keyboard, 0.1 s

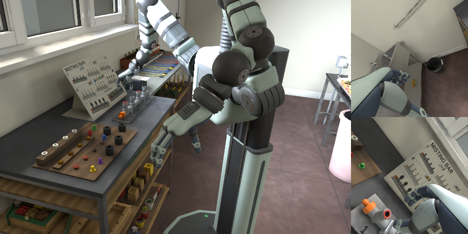R -235 501 1355, 1 100 0, -97 1 25, 39, tips 13 11 104, 20 63 105, 5 63 105, -8 34 55. L 19 317 491, 0 100 0, 91 0 42, 81, tips 13 10 103, 18 -89 104, 3 -89 105, -11 -90 102. Base. Camera 662, 2 43 90, 100 -5 0

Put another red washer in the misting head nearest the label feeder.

R> x7 thumb 0 2 0
